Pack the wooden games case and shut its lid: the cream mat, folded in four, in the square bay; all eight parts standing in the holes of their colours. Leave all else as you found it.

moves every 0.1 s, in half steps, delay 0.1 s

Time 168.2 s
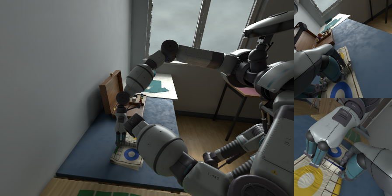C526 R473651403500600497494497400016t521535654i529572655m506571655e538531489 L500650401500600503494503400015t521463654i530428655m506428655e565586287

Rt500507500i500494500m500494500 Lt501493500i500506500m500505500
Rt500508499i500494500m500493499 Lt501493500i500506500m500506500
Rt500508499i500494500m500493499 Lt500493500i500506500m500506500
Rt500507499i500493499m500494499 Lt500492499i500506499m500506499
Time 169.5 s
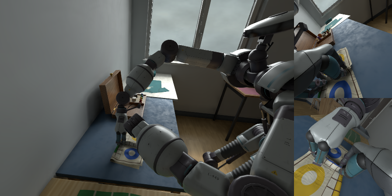C526 R473651403500600496494496400001t522542654i531564655m506563655e538531489 L500650401500600503494503400000t521457654i530436655m505436655e565586287

R497420500503500500500e509468530 L499420501497500500500m501508497
R500408500503500500500e513464534 L503410503
R497402503503500500500e515468539 L501406507497500500500
R493406515t501520493e515470541 L495410513497500500500
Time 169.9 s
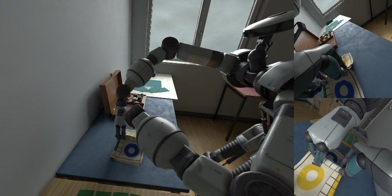C526 R472634403500600498494498400001t522542654i531563655m506563655e540523497 L500634401500600502493502400000t521457654i530437655m505436655e563578286

R485420534501500501500e519470543 L489420532496500501500i499513495
R476426553498500504500e521464546 L479426553494500503500
R470438573497502506500e523476556 L473440573494500506500
R467458587496502504500e521496560 L471460586494502506500
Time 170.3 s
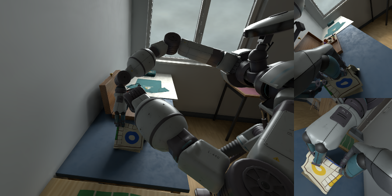C526 R470619408498600499494499400001t522542654i531564655m506563655e543518504 L498619407499600499493499400000t521457654i531437655m505436655e557573290

R462468594494500506500 L467468593496502507500i498513495
R461472595496500507500 L465474594496502507500
R461472595496502507500 L464476592494500508500m501508496
R464472592496502507500 L468476591494500508500t503477493e451476585
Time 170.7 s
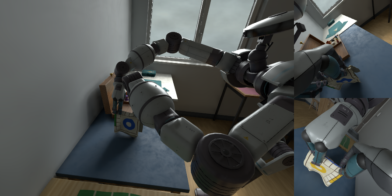C526 R462611429493600495493495400001t522542654i531564655m506563655e549519520 L490610427494600495492495400000t520457654i530438655m505436656e543570310

R468478583496502507500 L472478581496500507500e461474573
R476482564496500504500 L479482565497500506500
R485492536497500503500 L488492534i499513495
L496498510
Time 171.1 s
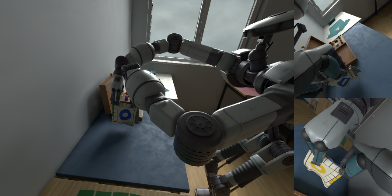C526 R457606443490599492492491401001t522542654i531564655m506563655e552520526 L485606441490599492492491401000t520457655i530438655m505436656e537566322

L500502497501500501500
hold
hold
hold
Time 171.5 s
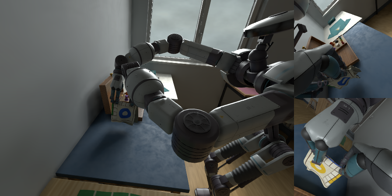C526 R456606445489599492492491401001t522542654i531564655m506563655e552521527 L484606442489599492493491401000t520457655i530438655m505436656e536566323

hold
hold
hold
hold
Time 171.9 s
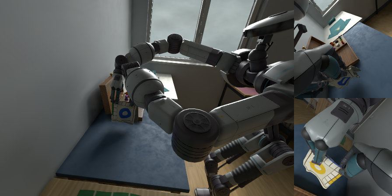C526 R456606445489599492492491401001t522542654i531564655m506563655e552521527 L484606443489599492493491401000t520457655i530438655m505436656e536566323

hold
hold
hold
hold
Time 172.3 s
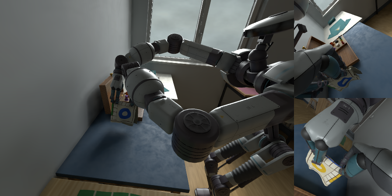C526 R456606445489599492492491401001t522542654i531564655m506563655e552521527 L484606443489599492493491401000t520457655i530438655m505436656e536566323

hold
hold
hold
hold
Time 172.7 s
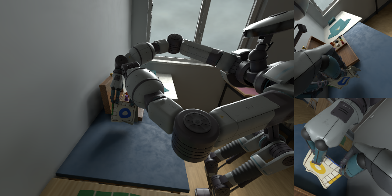C526 R456606445489599492492491401001t522542654i531564655m506563655e552521527 L484606443489599492493491401000t520457655i530438655m505436656e536566323

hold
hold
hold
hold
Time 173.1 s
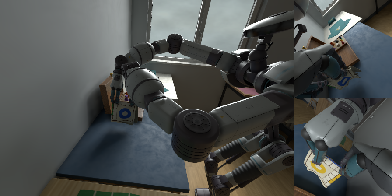C526 R456606445489599492492491401001t522542654i531564655m506563655e552521527 L484606443489599492493491401000t520457655i530438655m505436656e536566323

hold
R498502504 L501504504
R501512524498500504500 L502514526498500504500
R502522551497498508500 L506524550496500507500
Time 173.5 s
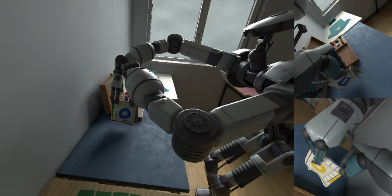C526 R456606446489599492492491401001t522542654i531564655m506563655e553521529 L484606443489599492493491401000t520457655i530438655m505436656e536566324

R504532574494498508500 L509534574494500508500
R502536586491498508500 L508538586493500510500
R505542589488498508500 L508544589488498508500e480498580
R503544588486498505500 L509542588487498507500e479492589
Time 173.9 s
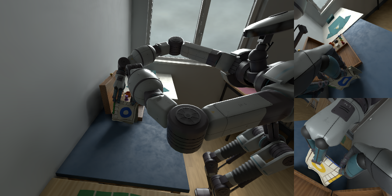C526 R457611458484598489494488401001t522542654i531564655m506563655e557527537 L485612456484598488493487401000t520457655i530438655m505436656e533567334

R505542586484498504500t501520494 L511542587484498504500e482494597
R505546586483498502500 L512546585483498502500e488500603
R504548585483496502500 L509550585483496502500e492502607
R504552585482496501500 L509550585484496504500e496502609
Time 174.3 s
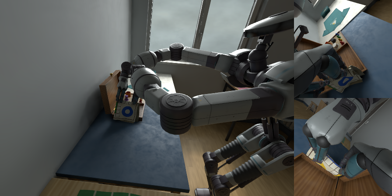C526 R458620475481596478496477403001t522543654i531564655m506563656e564539548 L486620473482596478495476403000t520457655i530438655m505436656e529566354

R504556582482498501500 L509556582486498502500e502504606
R502554581483498502500 L509554579486498502500m501509496e509508608
R502552575486498502500 L509552577486498502500e514512605
R503550569490498501500 L510550571489498503500e517514597
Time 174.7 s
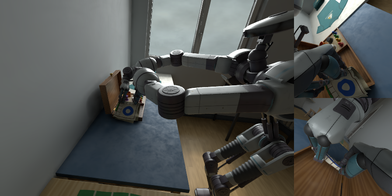C526 R460631494481592465498464407000t522543654i531564655m506563656e569555553 L487631491481592465498464407000t520457655i530438655m505436656e530567382

R503548561493500501500 L510546562e516514581
R501540554 L509542555497500503500
R500536547t501514496i499493497m500497497 L509538547t502483495i500506498m501503497
R500528538t500504498i499504499m500507499 L507530540t502495498i500494500m501493499
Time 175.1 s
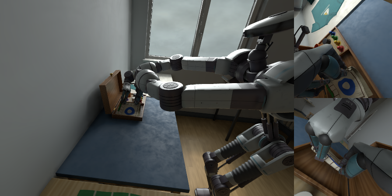C526 R461640506481590461499460408000t522543654i531564655m506563656e570562553 L489640504481590461499460408000t520457655i530438655m505436656e534570397

R498518521t499496500i499512500m500512500 L504518524t501503499i500486501m501490498
Rt499494499i499514500m500513499 Lt501505499i500485500m501488499
R499502499t499493500i500510499 Lt501507499i500487499
Rt500497500i500503499m500503499 L500502497t500503500i500496499m500496500
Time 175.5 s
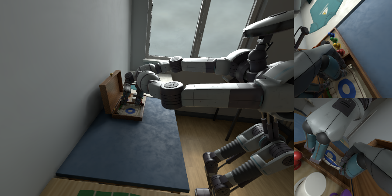C526 R461643510481590461499460408012t522541653i530574655m506574655e569564552 L489643508480590461499460409012t521458653i530426655m506426654e535571401

hold
Rm500499500 Li500502500
hold
hold
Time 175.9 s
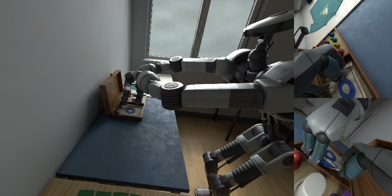C526 R461643510480590461499460408019t521538653i530578654m506577654e569564552 L489643508480590461499460408019t521462653i530422654m506423654e535571400

hold
hold
R500480503 L500482503
R501458504t500498500i500502500m500503500 L500460506t500502500i500498500m500497501
R506432506t500495500i500506500m500506500 L506432506t500505500i500495500m500494501
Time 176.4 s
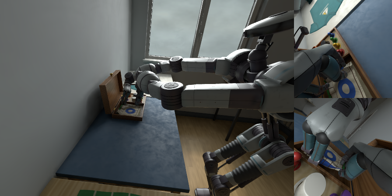C526 R461641511480590461499460408019t522538653i530578654m506577654e570562553 L489641508480590461499460408018t521461653i530423654m506423654e535570400

R513420502t500498500i500502500m500503500e521448527 L513420499501498499500t500502500i500498500m500499500e486456488
R523414503500508497500t500496500i500504500m500504500 L517416481507492499500t500504500i500496500m500497500
R530422505502520493500t500494500i500505500m500506500 L519424459513484499500t500506500i500495500m500495500
R532440508503528492500t500491500i500509500m500509500 L520444442518476499500t500509500i500491500m500491500
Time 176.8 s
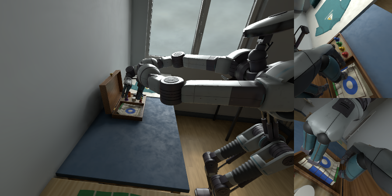C526 R463627511480590462497460408026t521535653i530581654m506581654e575553559 L492627508481591463501462408025t521465653i530419654m506419655e532563396

R532456508502532490500t500492500i500508500m500508500 L519462433523472498500t500509500i500491500m500491500
R532468508502534490500 L519474430524472496500i500494500
R532470511502536490500 L516474430524472496500e494514384
R531466509502536490500 L517474431524472496500e501512388
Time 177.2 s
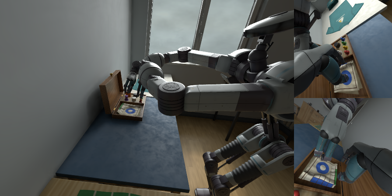C526 R471616513478593469470464412045t521526653i530591654m506591654e592542572 L496617493488596476520479404046t521475653i530409654m506409655e528565367

R532466511502534490500 L519474430524472496500
R531468509502534490500 L522474430524472496500
R532470511502534490500 L519474430523472498500
R531468509504534490500 L517476431521472496500
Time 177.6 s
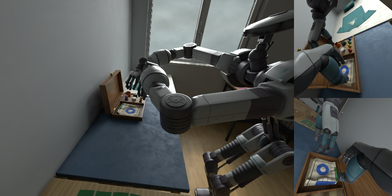C526 R477611515478594475449467420046t521525653i530591654m506591654e601535577 L500612481493599490537493407047t521475653i530409654m506408655e530568350

R529468511504534490500e546454514 L517476434521472496500e525518407
R525472506502528493500e539472512 L516480444520478498500
R520482506500522494500e531482509 L512484458514484498500
R510490504e514488503 L508494479507490499500
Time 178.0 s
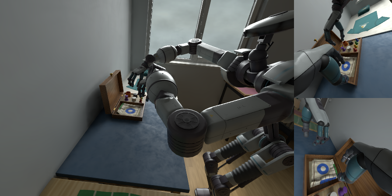C526 R483604517479596482429473435046t521525653i530591654m506591654e612525581 L504606467495600506555508417047t521475653i530409654m506408655e536573328

R501498504500504497500e503494500
Re496500498
hold
hold
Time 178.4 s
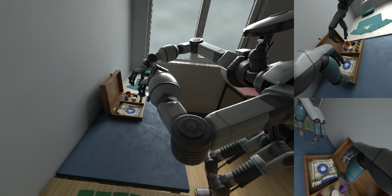C526 R484603518480597483426474438046t521525653i530591654m506591654e613525581 L504606466495600508558509419047t521475653i530409654m506408655e537573327

hold
hold
R500500500
hold
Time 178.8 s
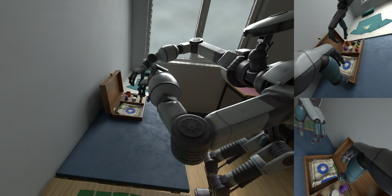C526 R484603518480597483426474438046t521525653i530591654m506591654e613525581 L505606466495600507557509419047t521475653i530409654m506408655e536573327

R497498497500500503500
R493492490498500504500
R486484480496500507500
R478474471493498513500
R470466465490498518500
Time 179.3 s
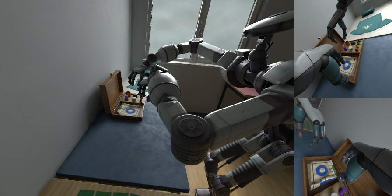C526 R482601515477595481427470438046t521525653i530591654m506591654e612526581 L505606466495600507557509419047t521475653i530409654m506408655e536573327

R464458459487500521500e490514498
R459448454487504524500
R455438449485506528500
R452432449484506529500e483526497
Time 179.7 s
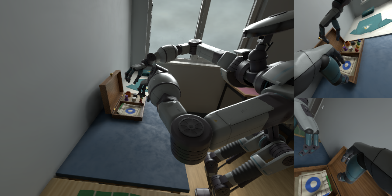C526 R473591506462589474433454442046t521525653i530591654m506591654e609528580 L505606466495600507557509419047t521475653i530409654m506408655e536573327

R450428456482510531500e483528497
R449424461482514531500
R450424470481520529500
R452426479482524528500e486542497
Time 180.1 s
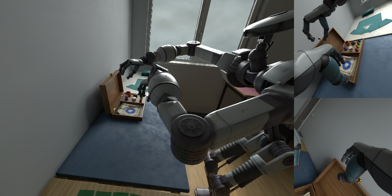C526 R463577498445577468439437452046t521525653i530591654m506592654e606532579 L505606466495600507557509419047t521475653i530409654m506408655e536573327

R456428492484526524500e486546497
R460438505487530518500e485548495
R466446516487532512500e487550495
R473462523488534508500e486552494
